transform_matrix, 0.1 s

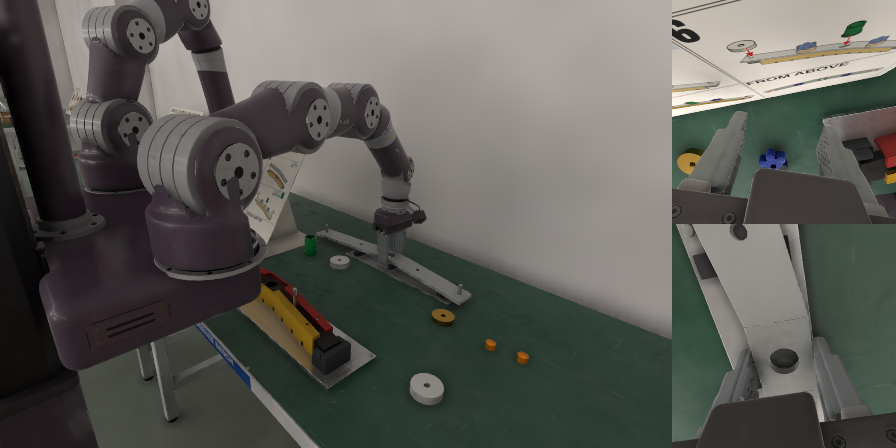R 589 -43 27, 0 0 -100, 100 0 0, 48. L 339 304 102, 0 -1 -100, -38 -93 1, 62. Base. Camera -106 -593 453, 63 69 -37, 74 -67 2
right matrix: 0.003 1.000 -0.003 0.589 1.000 -0.003 -0.002 -0.043 -0.002 -0.003 -1.000 0.027; gripper: 0.048
left matrix: 0.925 -0.379 -0.003 0.339 -0.379 -0.925 -0.012 0.304 0.001 0.012 -1.000 0.102; gripper: 0.062
base: 0.000 0.000 0.000

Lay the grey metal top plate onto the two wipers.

right matrix: 0.021 1.000 -0.004 0.585 1.000 -0.021 -0.003 -0.046 -0.003 -0.004 -1.000 0.039; gripper: 0.038
left matrix: 0.938 -0.347 -0.004 0.341 -0.347 -0.938 -0.013 0.312 0.000 0.013 -1.000 0.099
